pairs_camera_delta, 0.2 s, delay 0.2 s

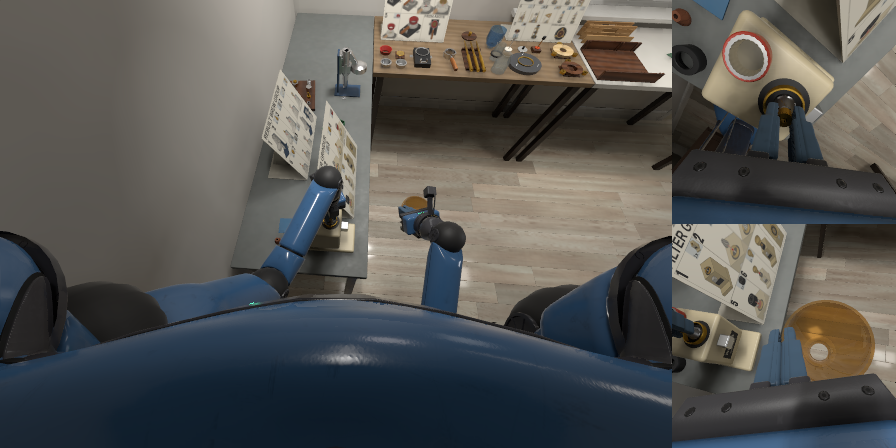R 212 -41 766, -19 -32 93, 97 -24 11, 4. L -21 -27 869, 0 42 91, 93 -34 15, 16. Base. Camera 988, 0 -42 -91

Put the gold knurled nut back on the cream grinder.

R: position x=+0 y=+0 z=+0 grip=-1 | L: position x=+0 y=+1 z=+1 rotation rx=+0.0 ry=+14.1 rz=+30.6 grip=-4
